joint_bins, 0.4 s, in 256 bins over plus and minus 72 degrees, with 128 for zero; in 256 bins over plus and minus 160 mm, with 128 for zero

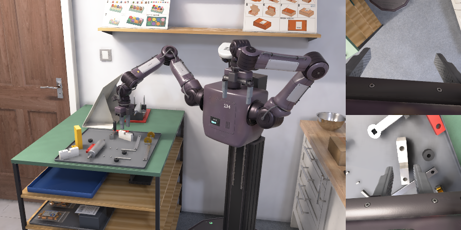R joints 9 132 -27 110 -60 33 6, 335 -520 86, 0 0 -100, -99 -17 0, 34. L joints 8 147 29 111 82 115 -62, 259 164 384, 0 0 -100, 0 100 0, 110. Torso joints 631. Base. Camera 1413 961 779, -66 -67 -33, -72 70 2

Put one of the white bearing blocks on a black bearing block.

125 122 126 129 131 121 130 79 128 128 128 128 128 128 128 255 128 128 128 128
